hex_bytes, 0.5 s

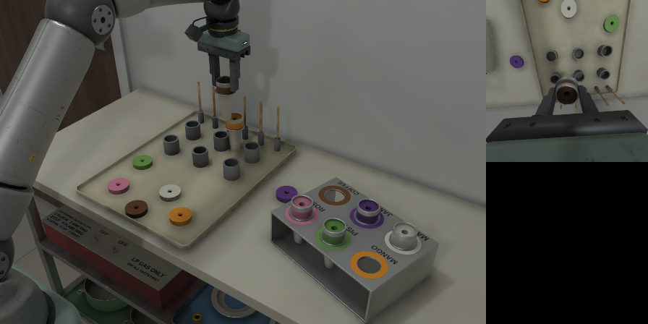R -50 521 1059, 0 100 0, -81 0 58, 41. Base. Camera 735, -1 57 82, 100 2 0

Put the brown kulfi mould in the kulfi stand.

94426282F800800800B71800800800
